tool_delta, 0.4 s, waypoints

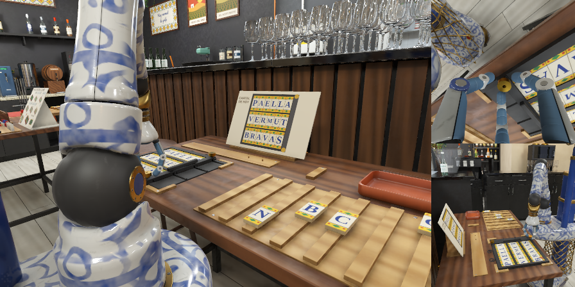R -213 262 719, 0 100 0, 35 0 94, 37, tips 0 -26 147, 22 13 146, -25 10 147. Base. Camera 291, -1 25 97, 100 4 0

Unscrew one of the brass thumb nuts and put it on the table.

R498504500500500500499t500500500i500500500m502502500 B500500500
